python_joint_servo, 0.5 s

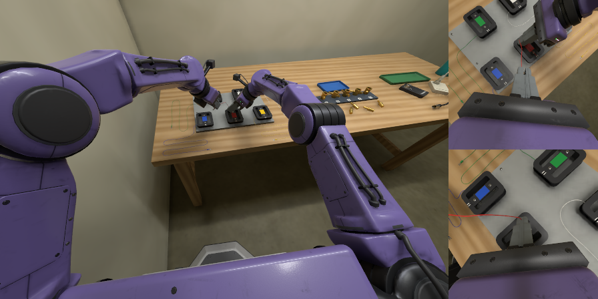R joints 106 0 5 35 51 -66 124, 745 -121 58, 30 54 -79, 86 -50 -1, 0. L joints 138 -12 21 71 22 -39 157, 652 -42 158, 42 -39 -82, -72 -69 -4, 3. Torso joints 629. Camera 124 -10 538, 61 -8 -79, -12 -99 0
right.servo_j([1.859, 0.007, 0.091, 0.605, 0.898, -1.154, 2.157])
right.gripper.move(0.000)
left.servo_j([2.415, -0.208, 0.367, 1.243, 0.388, -0.679, 2.732])
left.gripper.move(0.003)
torso.move(0.629)

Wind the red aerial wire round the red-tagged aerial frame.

right.servo_j([1.869, 0.010, 0.092, 0.625, 0.898, -1.141, 2.144])
right.gripper.move(0.014)
left.servo_j([2.410, -0.210, 0.367, 1.239, 0.388, -0.677, 2.731])
left.gripper.move(0.000)
